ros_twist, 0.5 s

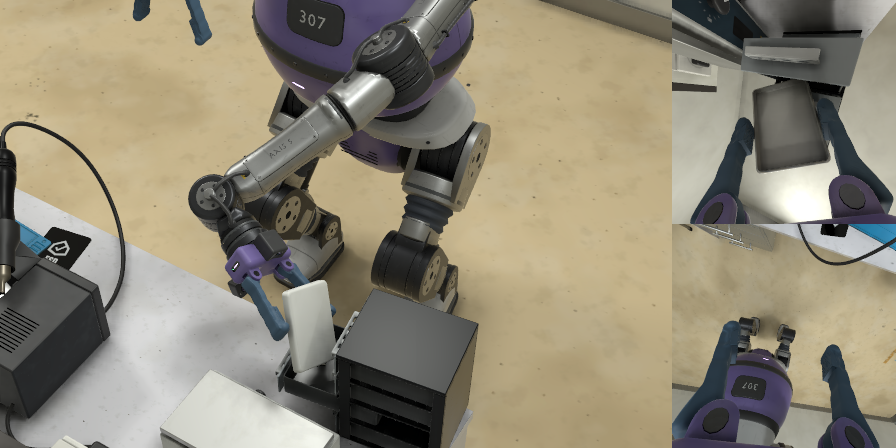R 479 -46 323, 0 0 -100, 0 -100 0, 100. L 726 338 136, 34 89 -29, -88 20 -42, 79. Camera 1505 889 1312, -58 -37 -72, -53 85 -1

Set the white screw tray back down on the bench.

right_twist: {linear: {x: 0.000, y: 0.000, z: 0.000}, angular: {x: 0.00, y: 0.00, z: 0.00}}
right_gripper: {position: 0.100}
left_twist: {linear: {x: -0.001, y: 0.036, z: 0.028}, angular: {x: -0.58, y: -0.02, z: 0.01}}
left_gripper: {position: 0.074}
